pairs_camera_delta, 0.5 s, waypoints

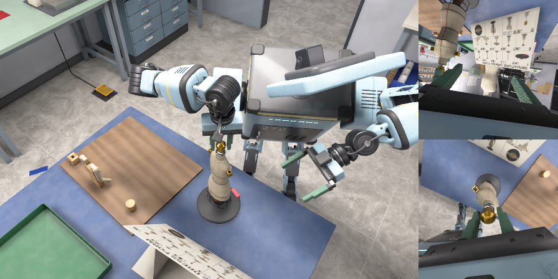R 35 18 943, 0 65 76, -100 5 -4, 38. L 248 119 893, -83 54 16, 35 72 -60, 110. Base. Camera 1092, 0 -65 -76

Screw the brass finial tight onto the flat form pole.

R: position x=+0 y=-1 z=+0 rotation rx=+0.0 ry=+3.2 rz=+3.7 grip=-16 | L: position x=+0 y=+0 z=+0 rotation rx=+0.0 ry=+0.1 rz=+0.1 | base forward=+0 left=+0 turn_left=+0.0
